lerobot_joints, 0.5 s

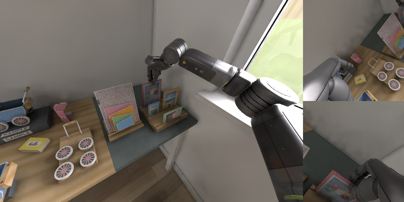R joints 108 31 -82 75 -103 65 -155, 679 -124 981, 9 3 -100, 93 36 10, 0, tips 15 41 123, 23 51 125, 5 51 124, -10 40 63, -21 39 57. L joints 26 112 32 122 113 -87 41, 339 322 1122, 0 0 -100, -100 0 0, 96, tips 15 12 123, 21 -106 124, 4 -106 125, -13 -107 122, -28 -104 102. Torso joints 177. Base. Head -11 29. Camera 170 -16 1269, 76 -16 -63, -18 -98 3
{"right_j1.pos": 108.3, "right_j2.pos": 31.2, "right_j3.pos": -81.9, "right_j4.pos": 74.9, "right_j5.pos": -103.4, "right_j6.pos": 64.8, "right_j7.pos": -154.9, "right_grip.pos": 0, "right_thumb_x.pos": 15.0, "right_thumb_y.pos": 40.9, "right_thumb_z.pos": 123.3, "right_index_x.pos": 23.1, "right_index_y.pos": 51.0, "right_index_z.pos": 125.1, "right_middle_x.pos": 5.2, "right_middle_y.pos": 51.5, "right_middle_z.pos": 124.1, "right_ring_x.pos": -10.0, "right_ring_y.pos": 40.0, "right_ring_z.pos": 63.2, "right_little_x.pos": -20.9, "right_little_y.pos": 39.1, "right_little_z.pos": 56.8, "left_j1.pos": 26.3, "left_j2.pos": 112.2, "left_j3.pos": 32.0, "left_j4.pos": 121.9, "left_j5.pos": 112.8, "left_j6.pos": -87.1, "left_j7.pos": 41.3, "left_grip.pos": 100, "left_thumb_x.pos": 15.0, "left_thumb_y.pos": 12.0, "left_thumb_z.pos": 123.1, "left_index_x.pos": 21.1, "left_index_y.pos": -105.7, "left_index_z.pos": 124.2, "left_middle_x.pos": 4.0, "left_middle_y.pos": -106.2, "left_middle_z.pos": 125.3, "left_ring_x.pos": -12.6, "left_ring_y.pos": -106.9, "left_ring_z.pos": 121.5, "left_little_x.pos": -28.2, "left_little_y.pos": -104.4, "left_little_z.pos": 102.2, "t1.pos": 176.7, "forward.pos": 0.0, "left.pos": 0.0, "turn_left.pos": 0.0, "pan.pos": -10.6, "tilt.pos": 29.1}

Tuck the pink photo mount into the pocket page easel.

{"right_j1.pos": 111.8, "right_j2.pos": 29.2, "right_j3.pos": -80.3, "right_j4.pos": 71.0, "right_j5.pos": -100.8, "right_j6.pos": 68.2, "right_j7.pos": -157.3, "right_grip.pos": 0, "right_thumb_x.pos": 22.1, "right_thumb_y.pos": 79.8, "right_thumb_z.pos": 98.2, "right_index_x.pos": 16.9, "right_index_y.pos": 28.0, "right_index_z.pos": 113.1, "right_middle_x.pos": 4.5, "right_middle_y.pos": 33.2, "right_middle_z.pos": 112.0, "right_ring_x.pos": -9.9, "right_ring_y.pos": 40.5, "right_ring_z.pos": 58.0, "right_little_x.pos": -20.9, "right_little_y.pos": 39.8, "right_little_z.pos": 53.4, "left_j1.pos": 26.3, "left_j2.pos": 112.2, "left_j3.pos": 32.0, "left_j4.pos": 121.9, "left_j5.pos": 112.7, "left_j6.pos": -87.1, "left_j7.pos": 41.3, "left_grip.pos": 100, "left_thumb_x.pos": 15.0, "left_thumb_y.pos": 12.0, "left_thumb_z.pos": 123.1, "left_index_x.pos": 21.1, "left_index_y.pos": -105.7, "left_index_z.pos": 124.2, "left_middle_x.pos": 4.0, "left_middle_y.pos": -106.2, "left_middle_z.pos": 125.3, "left_ring_x.pos": -12.6, "left_ring_y.pos": -106.9, "left_ring_z.pos": 121.5, "left_little_x.pos": -28.2, "left_little_y.pos": -104.4, "left_little_z.pos": 102.2, "t1.pos": 176.8, "forward.pos": -0.2, "left.pos": -0.1, "turn_left.pos": 0.0, "pan.pos": -10.6, "tilt.pos": 29.1}
